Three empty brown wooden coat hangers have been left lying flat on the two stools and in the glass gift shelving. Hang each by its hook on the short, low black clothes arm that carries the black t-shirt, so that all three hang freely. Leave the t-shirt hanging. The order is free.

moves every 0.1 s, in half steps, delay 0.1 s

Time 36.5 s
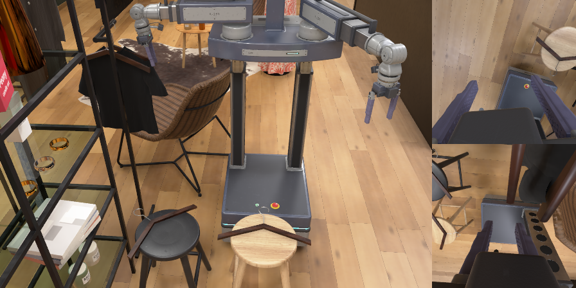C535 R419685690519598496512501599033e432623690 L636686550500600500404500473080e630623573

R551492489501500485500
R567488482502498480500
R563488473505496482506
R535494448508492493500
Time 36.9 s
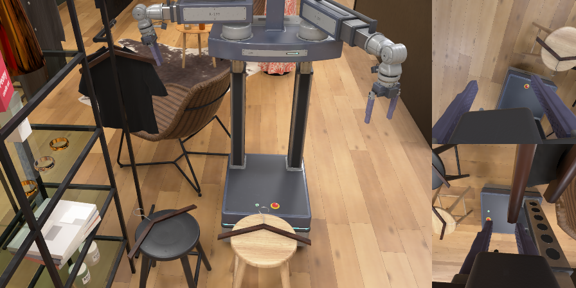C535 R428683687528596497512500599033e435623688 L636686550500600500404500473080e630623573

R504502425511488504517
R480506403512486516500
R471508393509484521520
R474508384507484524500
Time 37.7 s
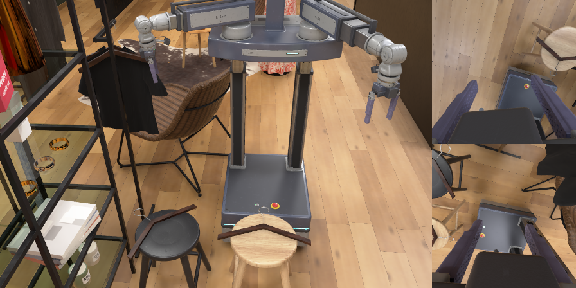C535 R425685646504599512492488599064e446623650 L636686550500600500404500473080e630623573

R511500379494482524500
R519498381492482523500
R525496382490484519500
R534496379488484518500
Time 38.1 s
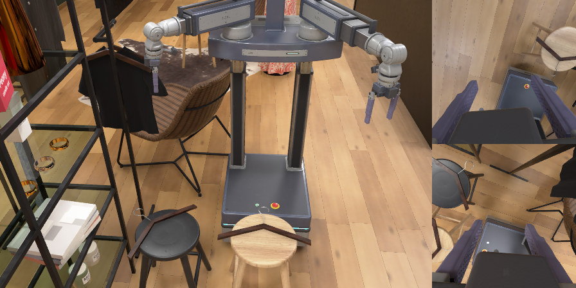C535 R429685623488599508482490598064e456623634 L636686549500600500404500473080e630623573

R539494382488482518500
R546492386488482518500
R550490391486484517500
R553490402485486515500
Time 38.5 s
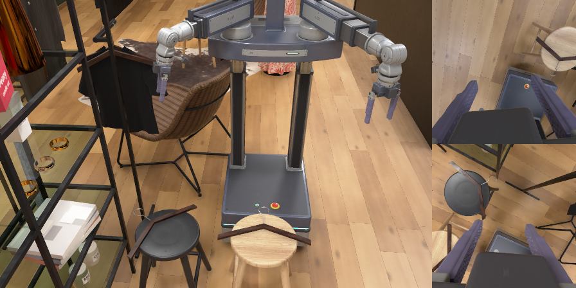C535 R436684603476597500473494596064e465623624 L636686549500600500404500473080e630623573

R551490414486488513500
R543492433490490510500
R534492450492492507500
R519496474
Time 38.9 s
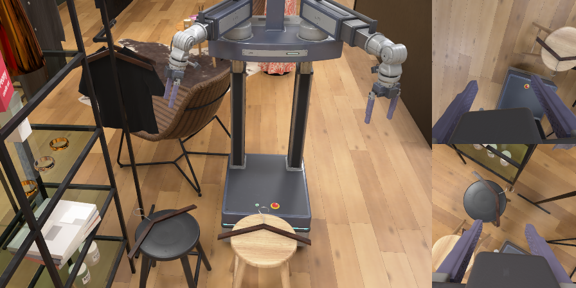C535 R446682586468594490466499594064e478623615 L636686549500600500404500473080e630623573

hold
hold
hold
hold
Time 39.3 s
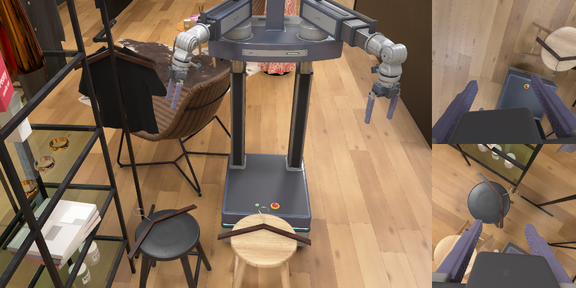C535 R447682585468594488465500594064e479623614 L636686549500600500404500473080e630623573

hold
hold
hold
hold
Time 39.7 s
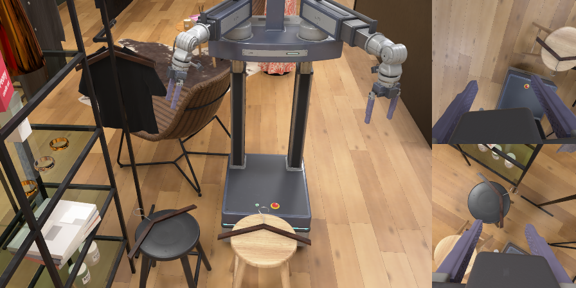C535 R447682585468594488465500594064e479623614 L636686549500600500404500473080e630623573

hold
R499500502 L500502500
R499506502 L500506500
R500514500e499516502 L500514500e501516503
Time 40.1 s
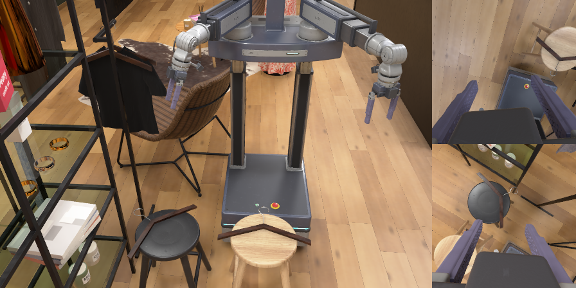C535 R447683585468594488465500594064e479624615 L636686549500600500404500473080e630624573

R500522500e500524500 L500522500e501524503
R500530500e502530501 L500530500e501530503
R500536500e502538501 L500536500e501538503
R500542500e500542500 L500542500e501542503
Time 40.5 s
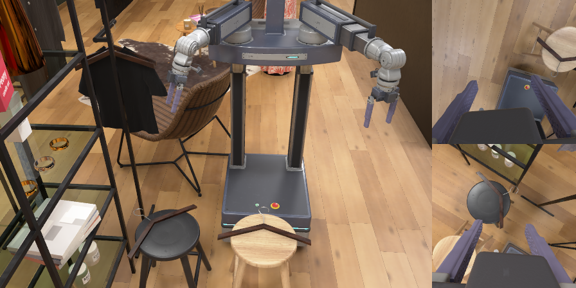C535 R447688585468594488465500594064e479629615 L636692549500600500404500473080e630629573

R500548500e498546499 L500548500e501546503
R500556500e496548498 L500556500e501548503
R500562500e495550497 L500562500e501550503
R500560500e496548498 L500560500e501548503
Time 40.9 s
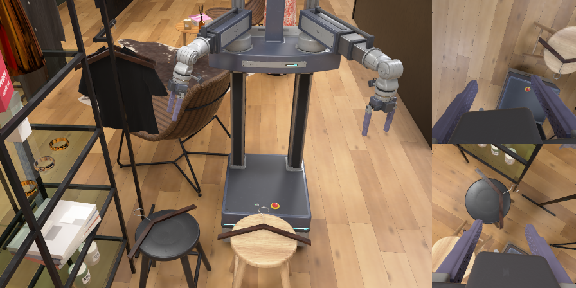C535 R447698585469595489465500594064e478639614 L637702549500600500404500473080e630639573

R500558500e497548501 L500560500e501548503
R500560500e499550502 L500562500e501550503
R500558500e500548500 L500560500e501548503
R500558500e500550500 L500560500e501550503
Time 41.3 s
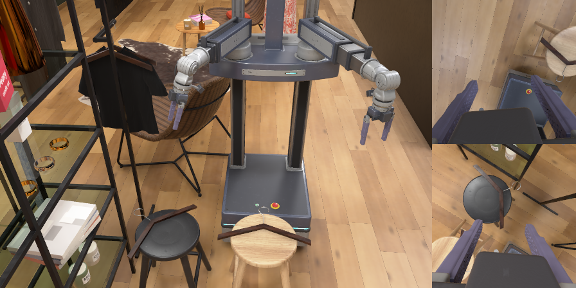C535 R447707585470595489465500594064e478646614 L637710549500600500404500473080e630646573

R500560500e500550500 L499564502e501550503
R500560500e500550500 L499562502e501550503
R500560500e499550502 L500562500e501550503
R500560500e499550502 L500564500e502550501
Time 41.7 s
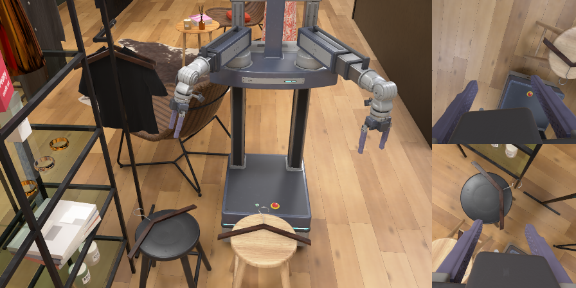C535 R447718585470595489465500594064e478659614 L636721549500600500404500473080e630659573

R500556500e501548503 L500560500e502548501
R500558500e501550503 L500560500e501550503
R500558500e500550500 L500562500e502550501
R500560500e500548500 L500562500e501548503
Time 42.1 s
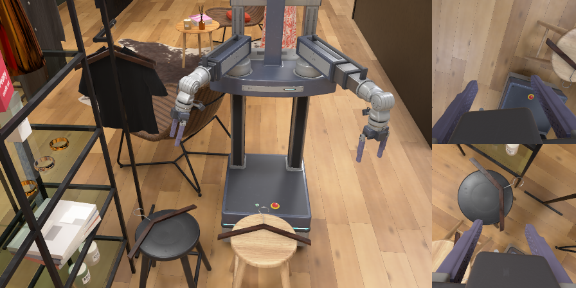C535 R447727585470595489465500594064e478666614 L637730549500600500404500473080e630666573

R499560502e499550502 L500564500e501550503
R499558502e499550502 L500560500e501550503
R500558500e502548501 L500560500e501548503
R500558500e500550500 L500562500e501550503
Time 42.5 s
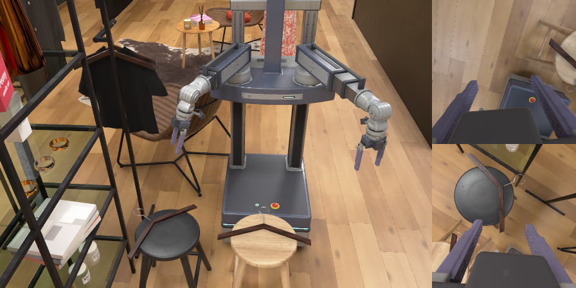C535 R447737585470595489465500594064e478676614 L637740549500600500404500473080e630676573

R500558500e500550500 L500562500e501550503
R500558500e500550500 L500560500e501550503
R500558500e500550500 L500560500e501550503
R500560500e500548500 L500562500e501548503
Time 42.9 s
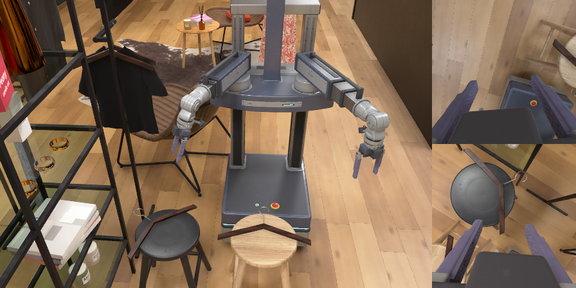C535 R447747585470595489465500594064e478686614 L637750549500600500404500473080e630686573

R500558500e500550500 L500562500e501550503
R500560500e500550500 L500562500e501550503
R500556500e502548501 L500560500e501548503
R500560500e500550500 L499562502e501550503
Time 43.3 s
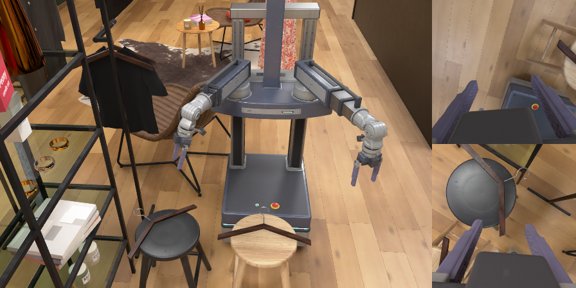C535 R447758585470595489465500594064e478699614 L637761549500600500404500473080e630699573

R500558500e502550501 L499562502e501550503
R500558500e500550500 L500560500e501550503
R502558501e500550500 L500562500e502550501
R500558500e500550500 L500560500e502550501
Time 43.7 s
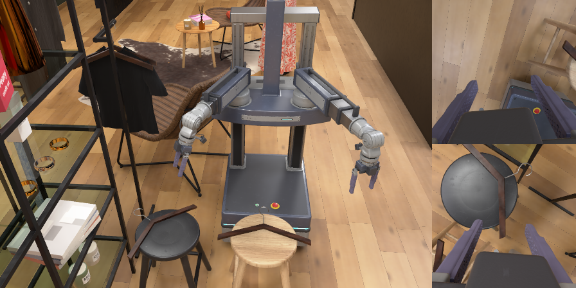C535 R447767585470595489465500594064e478706614 L637770549500600500404500473080e630706573

R500556500e502550501 L500560500e501550503
R500552500e502550501 L500556500e502550501
R500546500e507550504 L500548500e501550503
R500538500e505540503 L500540500e501540503
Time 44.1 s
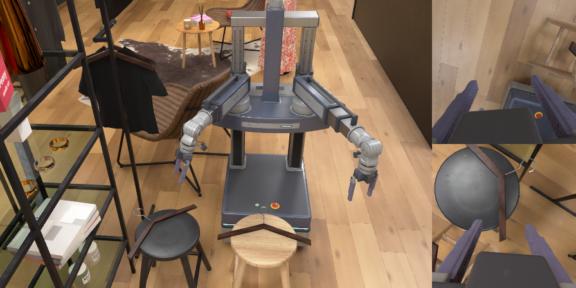C535 R447777585469594489465500594064e478716614 L637780549500600500404500473080e630716573

R500526500e504530502 L500528500e501530503
R499516502e501518503 L500516500e501518503
R499508502e501510503 L500508500e501510503
hold
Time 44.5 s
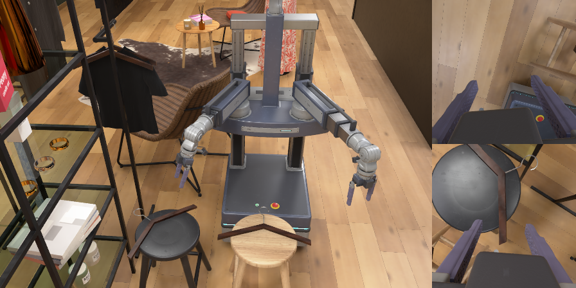C535 R447782585468594488465500594064e479723615 L637786549500600500404500473080e630723573

hold
hold
R500500500 L500502500
R500510500e502512501 L500510500e501512503
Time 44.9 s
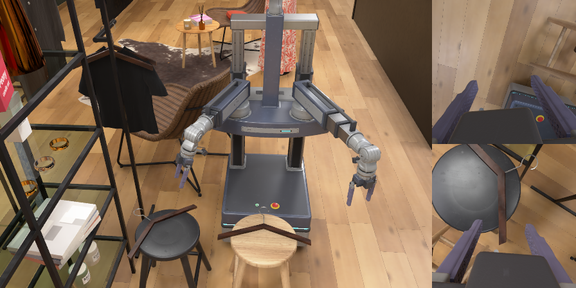C535 R447782585468594488465500594064e479723615 L637786549500600500404500473080e630723573

R500526500e502526501 L500526500e501526503
R500542500e500540500 L500542500e501540503
R500556500e498550499 L500556500e501550503
R500560500e495550497 L500562500e501550503
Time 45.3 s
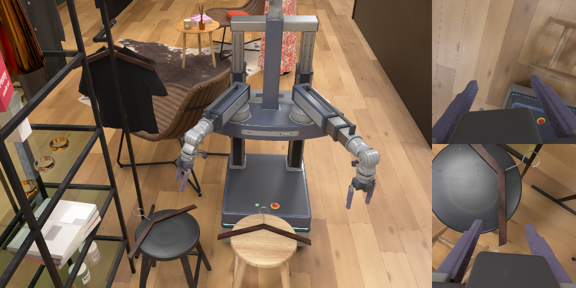C535 R447789585469594488465500594064e478730614 L637793549500600500404500473080e630730573

R500560500e496550498 L500560500e501550503
R500560500e498550499 L500560500e501550503
R500558500e500550500 L500562500e501550503
R500556500e500548500 L500560500e501548503
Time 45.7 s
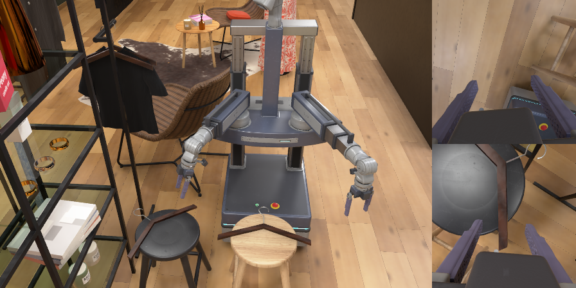C535 R447798585470595489465500594064e478738614 L637802549500600500404500473080e630738573

R500556500e502548501 L499560502e501548503
R500558500e500550500 L499562502e501550503
R500556500e502550501 L500558500e499550502
R500546500e507550504 L500548500e500550500
